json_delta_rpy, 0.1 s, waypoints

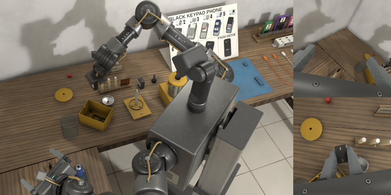R 584 -88 141, 42 -15 -90, -32 -95 1, 21. L 335 471 413, 90 -16 -40, -8 -97 21, 110. Base. Camera -173 770 1405, 31 -56 -77, -84 -55 7

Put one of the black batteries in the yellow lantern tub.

{"right": {"position": {"x": -17.1, "y": 20.4, "z": 0.4}, "rotation": {"roll": 0.2, "pitch": 0.5, "yaw": 6.5}, "grip": 0.14}, "left": {"position": {"x": -0.4, "y": -0.1, "z": 0.0}}, "base": {"forward": 1.3, "left": 0.0, "turn_left": 0.0}}
